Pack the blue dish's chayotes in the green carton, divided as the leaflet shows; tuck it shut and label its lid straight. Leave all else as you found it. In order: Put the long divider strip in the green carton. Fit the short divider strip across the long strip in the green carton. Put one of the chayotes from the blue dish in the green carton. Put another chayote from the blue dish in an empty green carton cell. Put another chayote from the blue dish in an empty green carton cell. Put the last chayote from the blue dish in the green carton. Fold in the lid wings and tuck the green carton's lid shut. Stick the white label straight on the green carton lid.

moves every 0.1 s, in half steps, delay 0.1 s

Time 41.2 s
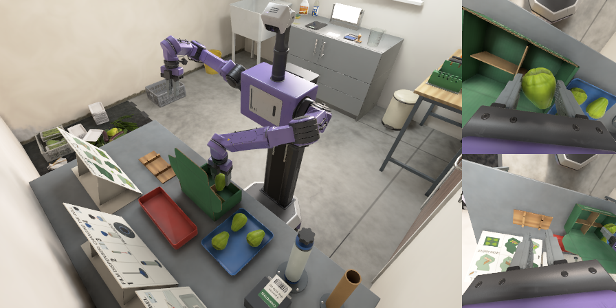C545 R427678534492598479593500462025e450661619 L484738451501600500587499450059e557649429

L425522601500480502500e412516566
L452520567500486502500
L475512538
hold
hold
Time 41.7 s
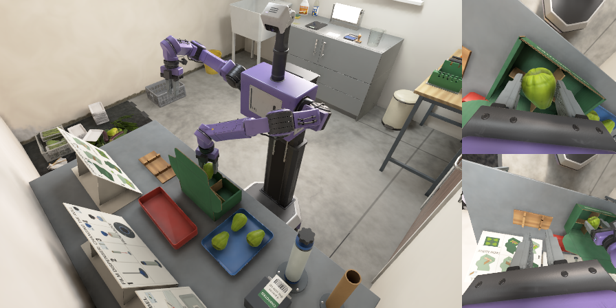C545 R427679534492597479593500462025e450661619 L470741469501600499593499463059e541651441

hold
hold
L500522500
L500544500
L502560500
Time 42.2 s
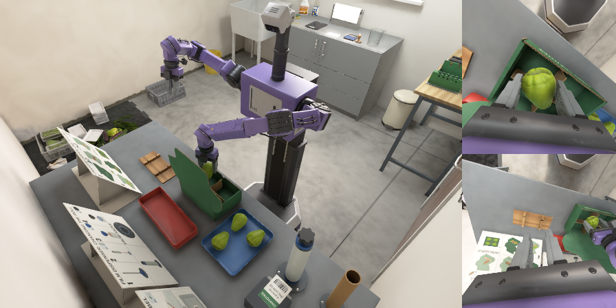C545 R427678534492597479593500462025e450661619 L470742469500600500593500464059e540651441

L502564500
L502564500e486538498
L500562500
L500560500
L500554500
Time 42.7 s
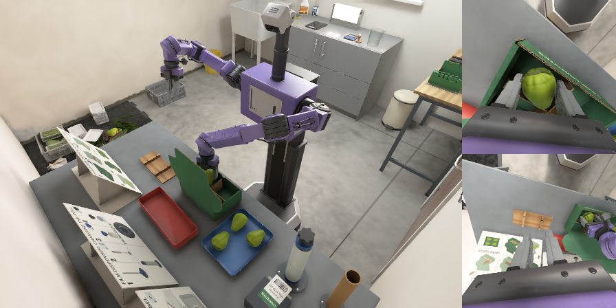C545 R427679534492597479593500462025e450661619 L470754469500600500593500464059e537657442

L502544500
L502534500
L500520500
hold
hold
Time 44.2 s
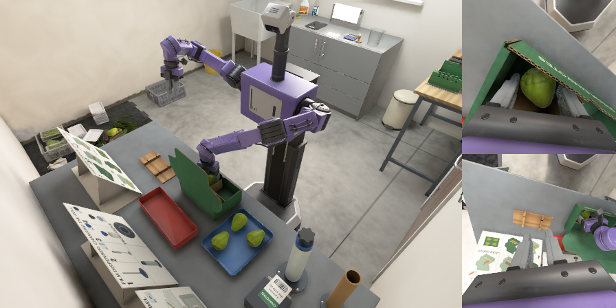C545 R427679534492597479593500462025e450661619 L470761469500600500593500464068e535661442

L519406477498506500510e542444480
L541426446494514503500e562448464
L569450412490524503500e585456444
L589468383486534504500e604464434
L603480365480544505500e620474430
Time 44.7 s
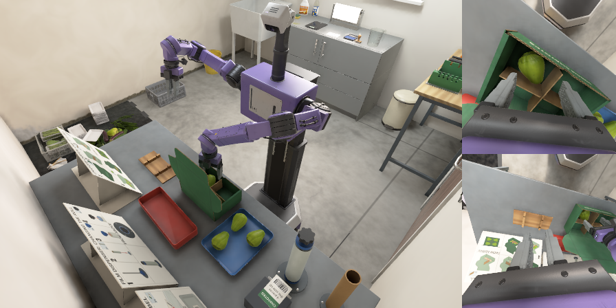C545 R427679535492597479593500462025e450661619 L475745463498600497591500458078e545651437

L608486356476552505500e632482432
L610490354472558504500e639494439
L607492352468562502500e644504446
L609494352466560499500e647514456
L609498352467558498500e651524466
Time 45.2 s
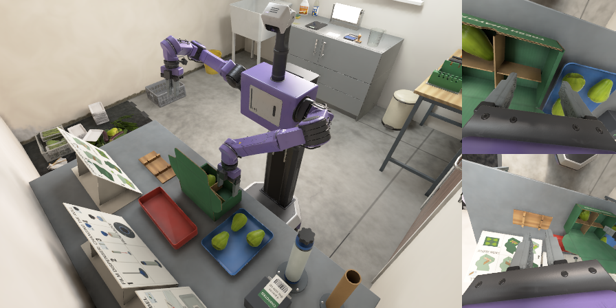C545 R428679534492597479593500462025e450661619 L495742436491598484572495430078e570648424

L611502352469554496500e654536475
L612506354471548496500e653548486
L603510365475538495500e638556494
L590518385481528494500e613556501
L568522416487516496500
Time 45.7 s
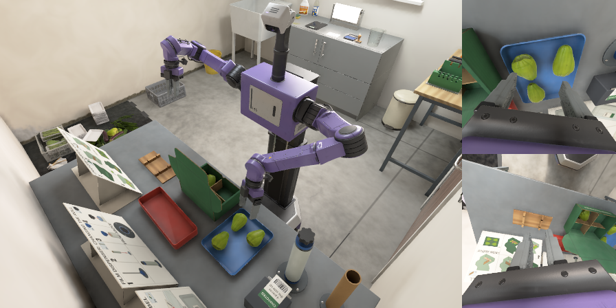C545 R428678534492597479593500462025e450661619 L515742407483594469543479412078e600655419

hold
L519510477
hold
hold
hold
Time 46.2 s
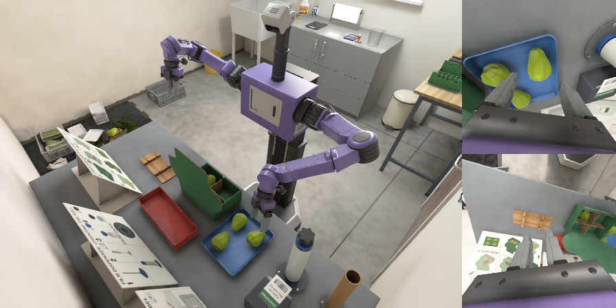C545 R428678534492597479593500462025e450661619 L524744397482592465537473411078e610660419

hold
L494528489500504498500
L489556477499508496500
L484578470
L484582468498506498500
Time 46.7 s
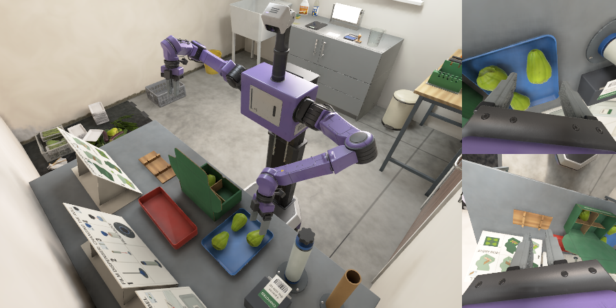C545 R428678534492597479593500462025e450661619 L523749395483592465534472410078e608661418

L484576472
L487564478
L492544485
hold
hold
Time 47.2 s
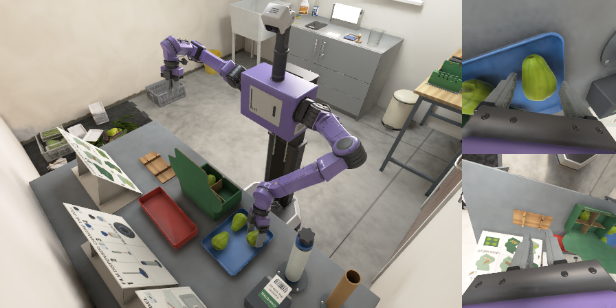C545 R428678534492597479593500462025e450661619 L520762390483592465533471410078e598664416

L500502498500500500477
hold
L500500500
hold
hold
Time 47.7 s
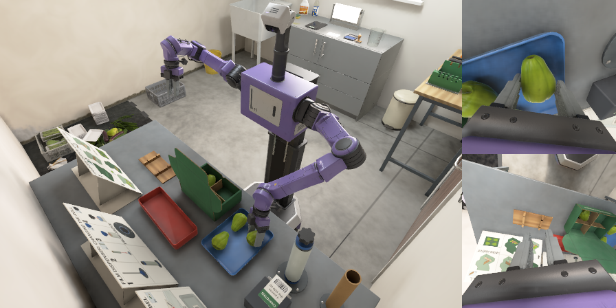C545 R428678534492597479593500462025e450661619 L520763389483592465533471410060e598664416

hold
L506470511500500500493e529494504
L509440525502500502500e540486509
L500416546504494501500e540474511
L487410568510484503500
L460416594519470504500
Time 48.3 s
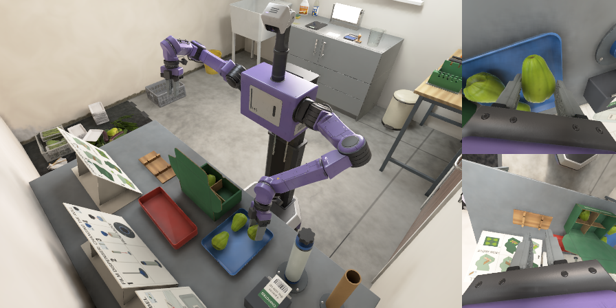C545 R428678534492597479593500462025e450661619 L521754394483592466534473410058e602662417

L438422611525456503500
L424430623533444502500e409436514
L418434628536434501500e398438520
L417446632538428501500e390446525
L415458636536426499500e383452532
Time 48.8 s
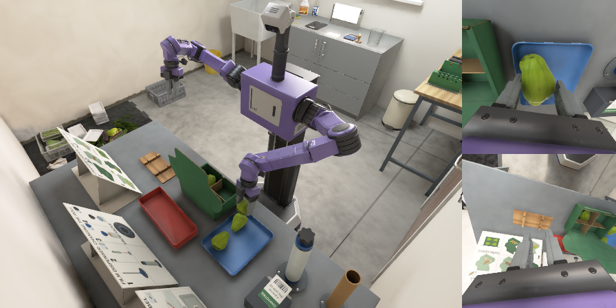C545 R427679534492598479593500462025e450661619 L509740415490597478562489423058e592652419

L412480639534428496500e374466537
L410500639531434494500e370482542
L416518626525446493500e380496540
L429528604520460495500e400506536
L453524571512474496500e432510523
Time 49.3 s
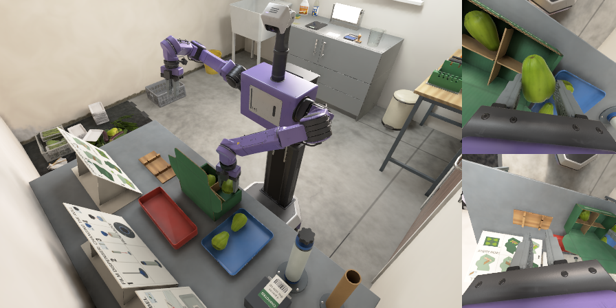C545 R427679534492597479593500462025e450661619 L492738440499600496590499456058e568645426

hold
hold
hold
hold
hold
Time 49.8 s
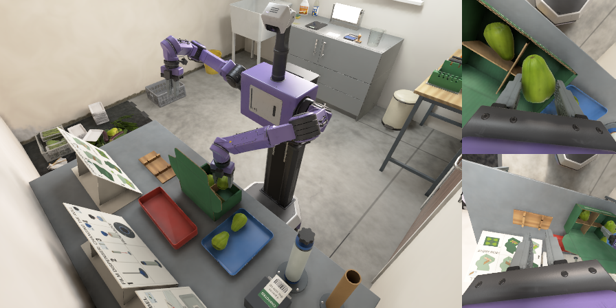C545 R428678534492597479593500462025e450661619 L488741447500600500593500463058e560646429

L503516504500484500500
L505536505500470500500
L507552505500470500500
L504560503500478502500
L502564502e479530497
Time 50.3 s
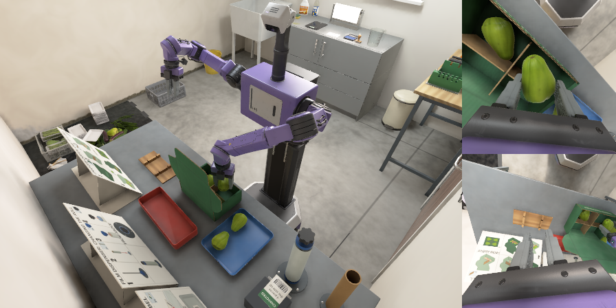C545 R428678534492597479593500462025e450661619 L488746448501600500597499475058e558647430

L502566500e479536495
L502564500e481536494
L502560500500500500500e478534499
L500548502e482526500
L500538500e486522500
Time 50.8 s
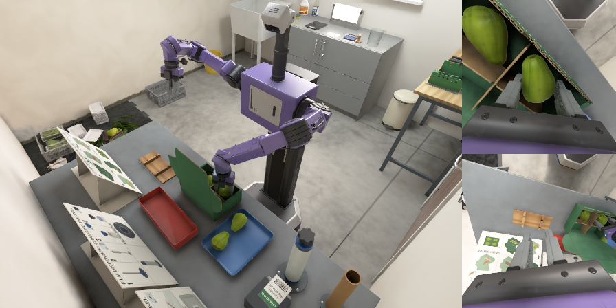C545 R428678534492597479593500462025e450661619 L489759448500600500598500479058e554653429

L500522500
hold
hold
hold
hold
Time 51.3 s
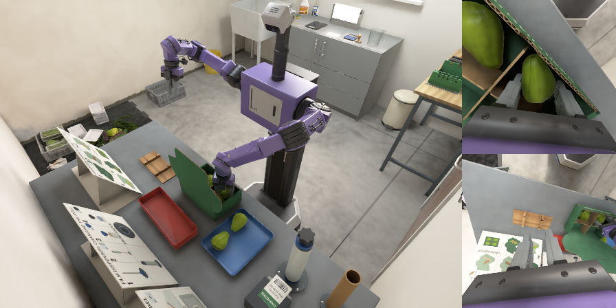C545 R428678534492597479593500462025e450661619 L489762448500600500598500478058e552655429

hold
L500500500
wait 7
L500500500500500500510
L500500500500500500509
hold
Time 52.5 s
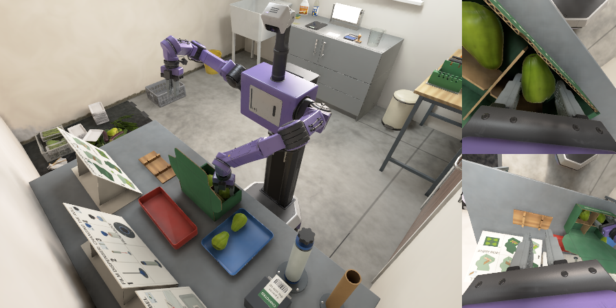C545 R428678534492597479593500462025e450661619 L489762448500600500598500478069e552655429

hold
L500494500
L500472500
L500446498
L500420500e529458502
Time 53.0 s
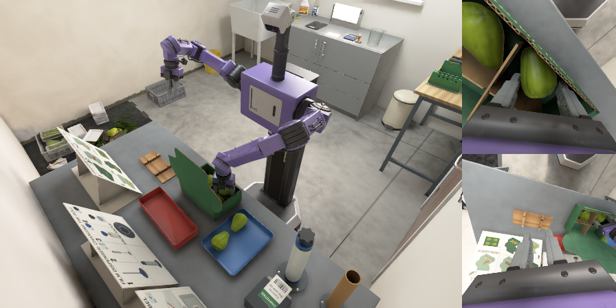C545 R427678534492597479593500462025e450661619 L489761448500600500598500478067e552655429

L503406496498500502511e538452501
L517406478493498505500e552444499
L534416453483496510500e568438499
L554432420470494518500e589432500
L571450398459492526500e601436503
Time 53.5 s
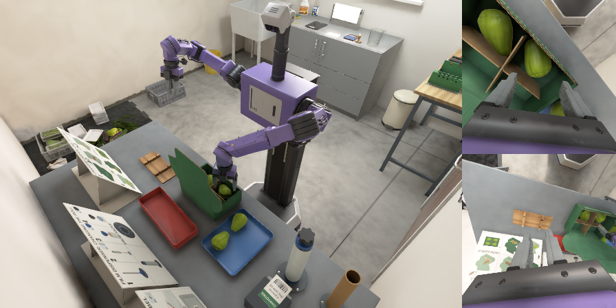C545 R427678534492597479593500462025e450661619 L490745445497600497598502479078e560645429

L581476384456490530500e605450500
L586502386460490530500e596470495
L576526405471494522500e575494486
L559538430e550510483
L537532459e526514486
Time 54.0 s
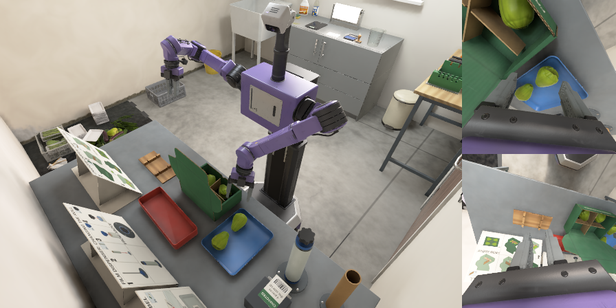C545 R428678534492597479593500462025e450661619 L505740424481594471597515483078e580636429

Le511510492
hold
L504502499498500500500
L502500500
hold
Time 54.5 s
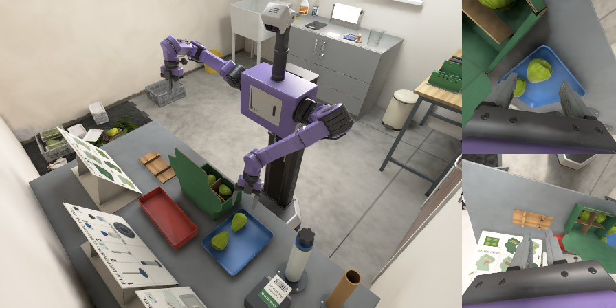C545 R427678534492597479593500462025e450661619 L510744419479592468597516483078e583638427

hold
L492528489498504498500
L487556478497508496500
L482578470497510496500
L480582468e455554478
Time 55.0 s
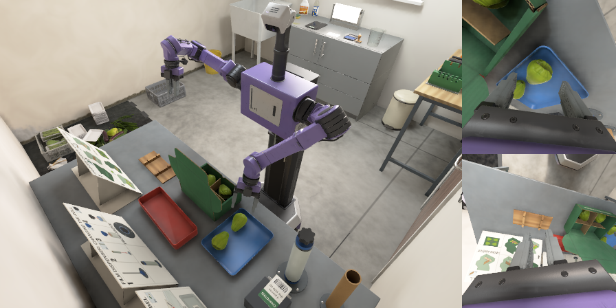C545 R428678535492597479593500462025e450661619 L509749417479592467597515480078e581639426

L482576472e461554479
L485566478500502500500e468546484
L490544485e478534489
L495524493
hold
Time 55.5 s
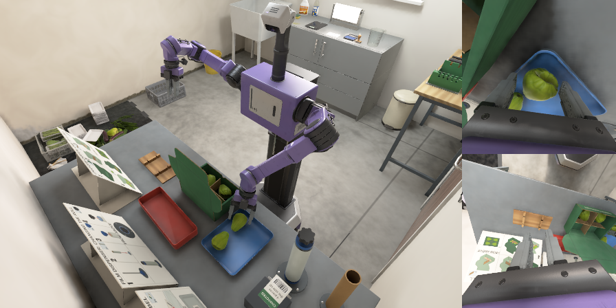C545 R428678534492597479593500462025e450661619 L505762412479592467596514478078e573649423

L500504500500500500477
hold
hold
hold
hold
hold
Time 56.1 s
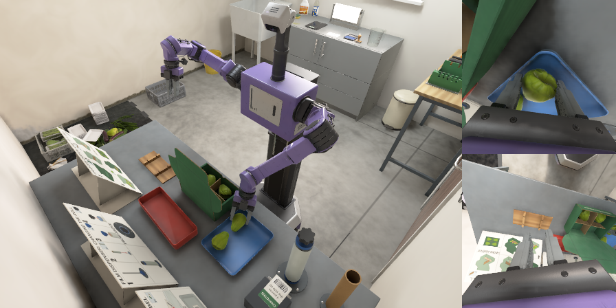C545 R428678534492597479593500462025e450661619 L505763412479592467596514478059e572650422

L508468511500500500504
L513434524500502500500
L504396542501510496500e540432527
L486376558501518490504e531428536
L457370574504532483500e507436539
L431378588505544477500e481452537
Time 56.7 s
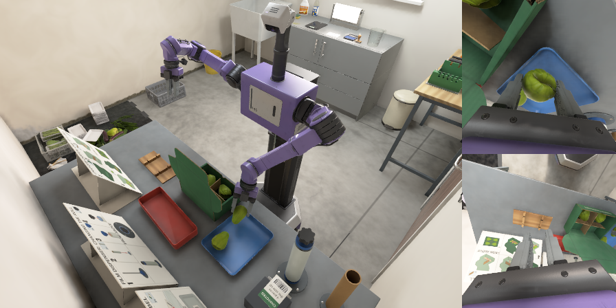C545 R428678534492597479593500462025e450661619 L505748418479593469595512472057e578639427

L402408598508558473500e441478530
L381442605510566470500e406508525
L363476607512572472500e380536522
L353498606513574476500e366560526
L348512603513570480500e363574534
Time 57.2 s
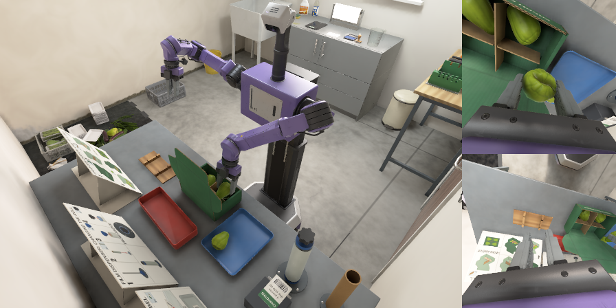C545 R428678534492597479593500462025e450661619 L485734437487597480578498438057e561640432

L350520599514564484500e365582546
L367526588511552488500e380580552
L389528573509540493500e402574551
L426522548e436554537
L461512525504512499500
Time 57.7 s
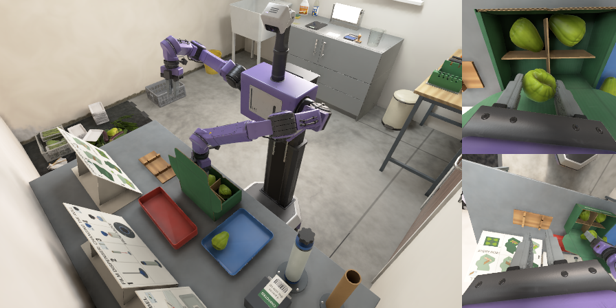C545 R427678534492597479593500462025e450661619 L461737453493599491551496414057e541653440

hold
L496500503500502500500
hold
hold
L500500500
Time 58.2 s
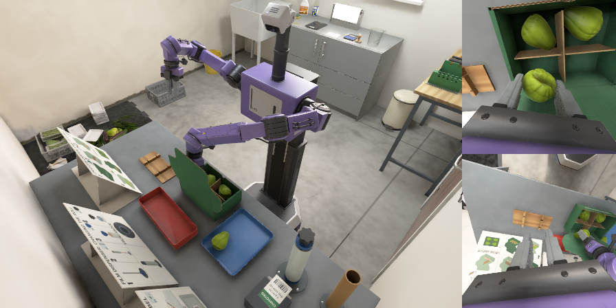C545 R428678534492597479593500462025e450661619 L456739456493599493546497411057e537657442

L500502500
L502522498
L501542496
L501558496
L500564498
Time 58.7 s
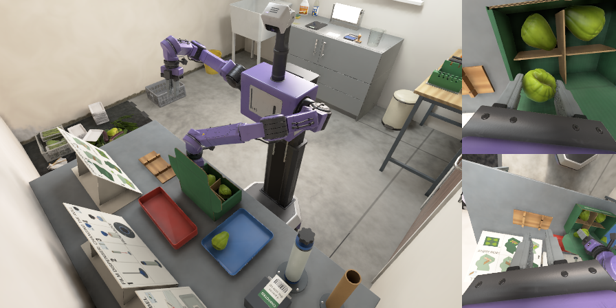C545 R428678534492597479593500462025e450661619 L456742456493600493546497411057e536658443

L500564500
L500564500e490538499
L500558500
L500554500
L500544500
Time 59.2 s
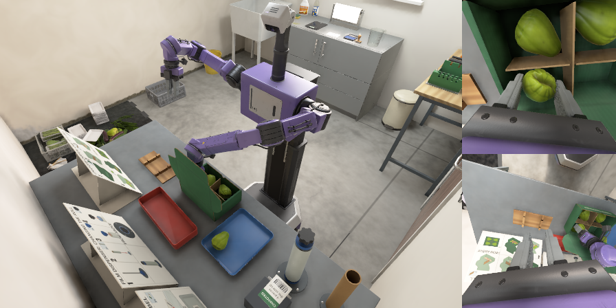C545 R427678534492597479593500462025e450661619 L455754456493600493546497411057e534664443

L500534500
L502522500
hold
hold
hold
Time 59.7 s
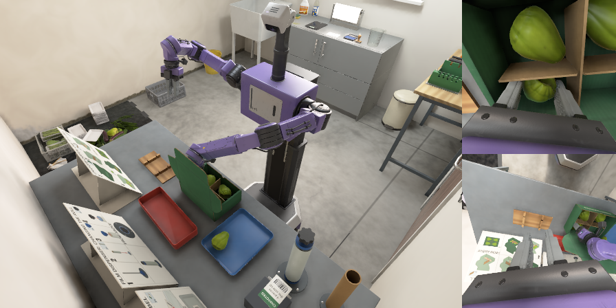C545 R428678534492597479593500462025e450661619 L456761456493599493546497411057e533668443

hold
L498502498500500500510
L498502500500500500509
hold
L500500502
